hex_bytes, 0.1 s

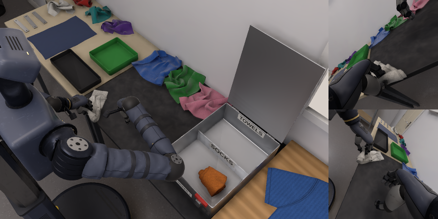R -197 1148 848, 0 100 0, -40 0 92, 50, tips 15 14 124, 21 80 125, 4 79 125, -13 80 121, -28 82 109. L -402 1227 937, 11 99 12, -64 16 -75, 4, tips 16 -41 122, 22 -60 125, 4 -60 124, -13 -56 122, -27 -57 109. Base. Camera 2062, -1 79 61, 100 1 0

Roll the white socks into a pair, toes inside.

8008008008008008007998008008008008008008008008008008008008008008007F87CA7C075F7F77ACFF0800800800800800800800800800800800800800800800800800800
